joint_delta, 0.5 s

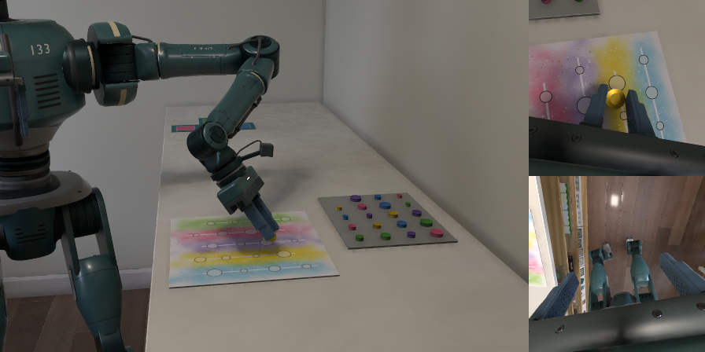R joints 113 28 -85 112 -65 97 -94, 348 -61 281, 0 0 -100, 0 -100 0, 110. L joints 99 71 -124 121 -137 77 112, 432 406 51, 38 44 -81, 75 -66 0, 26. Torso joints 417. Base. Camera 1334 -53 510, -85 42 -33, 45 90 0

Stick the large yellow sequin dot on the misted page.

R499500500500500500500500 L478490499446493456485495
